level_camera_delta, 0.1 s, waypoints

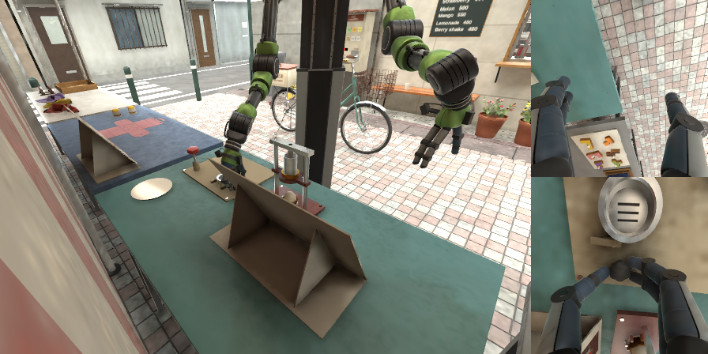R -141 526 818, 0 100 0, 55 0 83, 25, tips 0 -22 146, 12 19 147, -12 20 147. L 474 326 627, 0 100 0, 90 0 43, 126, tips 0 75 145, 12 -74 147, -12 -74 147. Base. Camera 1358, -2 52 85, 100 4 0

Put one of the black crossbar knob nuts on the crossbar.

R500499500501500500483t500509497i500496498m500494498 L500500501 B501500500
